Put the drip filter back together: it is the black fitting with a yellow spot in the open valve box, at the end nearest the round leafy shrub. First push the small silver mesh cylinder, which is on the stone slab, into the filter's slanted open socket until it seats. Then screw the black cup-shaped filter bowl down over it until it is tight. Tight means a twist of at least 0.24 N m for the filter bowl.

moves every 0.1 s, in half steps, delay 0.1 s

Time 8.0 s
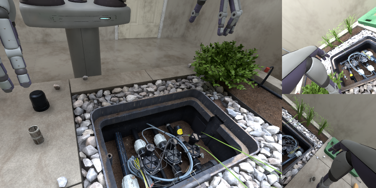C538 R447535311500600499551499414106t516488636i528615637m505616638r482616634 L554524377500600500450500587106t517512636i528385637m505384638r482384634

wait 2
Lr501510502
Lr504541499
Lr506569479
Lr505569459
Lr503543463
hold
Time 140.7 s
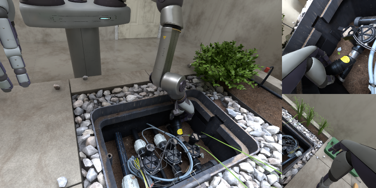C538 R446535311500600499551499414106t516488636i528615637m505616638r482616634 L559632374484597520402486488036t514475636i525422638m506423639r486428634

hold
L504502495498496512500
L507502495497492520500
L508502496495492522500
L505502497496494517500
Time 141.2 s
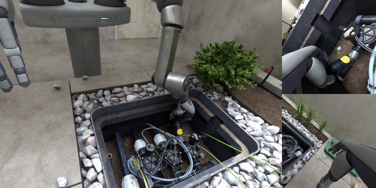C538 R446535311500600499551499414106t516488636i528615637m506616638r482616634 L559632374475595517404478483036t514476636i525423637m505423638r486428634

L501502496499502504500t504458484m500512495r500503500
L497500495502508488500
L497500495501510486500
L497500495500508490500i498521494r500501500
L498500496502506491500
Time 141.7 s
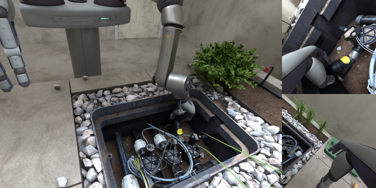C538 R446535311500600499551499414106t516488636i528615637m505616638r482616634 L559632373479596518403482486036t514476637i525423637m506424638r486428634

L498502496502506491500
L498502496502508491500
L498502496502508491500
L498502496501506493500
L498502496501506493500
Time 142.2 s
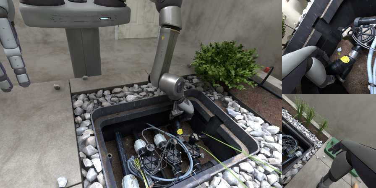C538 R446535311500600499551499414106t516488636i528615637m506616638r482616634 L559632373487597521401489489036t514476636i525423637m506423638r486427634

L498502496502508491500
L498502496502508491500
L498502496502506491500
L498502496502506491500
hold
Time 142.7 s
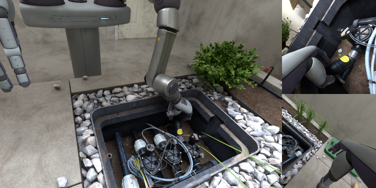C538 R446535311500600499551499414106t516488636i528615637m506616638r482616634 L559632373497597522400499493036t514476636i525423637m505423638r486427634

L501502496498504499500
hold
hold
L501500498
L500500500
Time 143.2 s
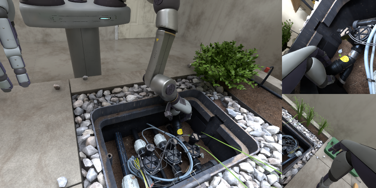C538 R446535311500600499551499414106t516488636i528615637m505616638r482616634 L558632373499598522400500494036t514476636i525423637m505423638r486427634

L500498503
L500498503
L500498503
Lt502459484i498524493r500503499
hold
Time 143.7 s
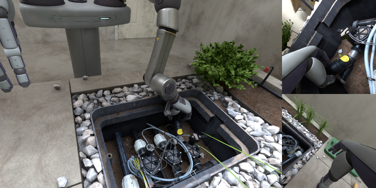C538 R446535311500600499551499414106t516488636i528615637m505616638r482616634 L558632373499598521400500494036t515475636i525422638m506423638r486427634

hold
L500500500500500500500
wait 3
Lt500474493i499515497m500508498r500502499
R500500500 L500500500502502501500t500496500i500502500m500501500r500501500
Lt500501500i500499500m500499500r500499500
L500500503t500501500i500499500m500499500r500498500
Lt500501499i500498499m500498499r500497500
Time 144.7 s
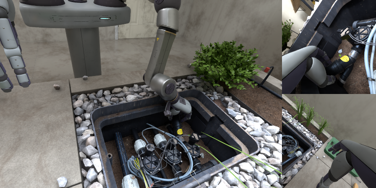C538 R446535311500600499551499414106t516488636i528615637m506616638r482616634 L558632373499598521400500495040t515477637i525420638m506421639r486427634

L500500500t499502499i500498499m500497499r500497500
Lt500507499i501492500m500494499r499490500
Lt501511500i501488501m500489500r499487500
Lt501508501i501491501m500492500r499487499
Lt501504501i500497500r499493499
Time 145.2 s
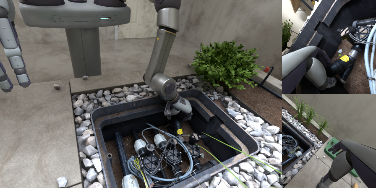C538 R446535311500600499551499414106t516488636i528615637m505616638r482616634 L558632374499598522400500495058t515486636i526410638m506412638r485414634

Li500502500
Lt501499500
L501502498500496503500i500501500
L504506495498488512500
L506508492497484520500
